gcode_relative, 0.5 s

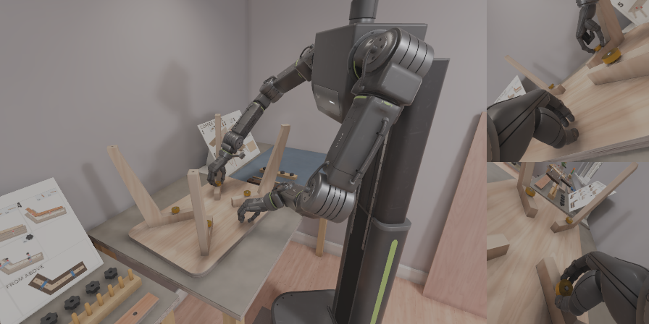R 444 -304 69, -1 0 -100, 86 52 -1, 22, tips 13 21 104, 20 55 105, 5 56 105, -8 34 55, -18 33 50. L 334 -78 33, 33 -11 -94, -90 28 -34, 11, tips 13 -28 104, 17 -52 106, 3 -52 105, -11 -52 102, -23 -54 92. Base. Camera 394 726 605, -6 -92 -39, -100 7 -1

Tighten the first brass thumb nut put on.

T1 G91 G1 X0.0 Y0.0 Z0.0 A0.0 B0.0 C0.0 S5.0
T1 M100 (thumb) 3.3 19.7 -15.1
T1 M100 (index) -1.6 -10.8 -5.5
T1 M100 (middle) -0.8 -10.3 -6.0
T1 M100 (ring) 0.0 0.0 -2.2
T1 M100 (little) 0.8 0.1 -3.2
T2 G91 G1 X0.0 Y0.0 Z0.0 A0.0 B0.0 C0.0 S36.9
